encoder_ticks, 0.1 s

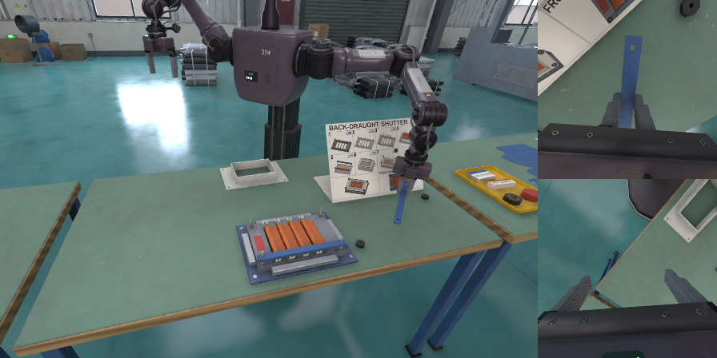R joints 5 136 22 126 -77 52 140, 344 -293 1213, 0 0 -100, 0 100 0, 110. L joints 83 123 -106 97 -68 1 67, 154 627 893, -1 1 -100, -4 100 1, 19. Torso joints 771. Base. Camera 1105 598 1449, -74 -41 -54, -50 87 3
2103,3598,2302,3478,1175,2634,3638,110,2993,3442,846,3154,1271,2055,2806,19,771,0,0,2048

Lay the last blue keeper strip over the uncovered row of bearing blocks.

2103,3596,2301,3480,1177,2632,3640,110,2992,3417,862,3231,1257,2035,2830,0,772,0,0,2048
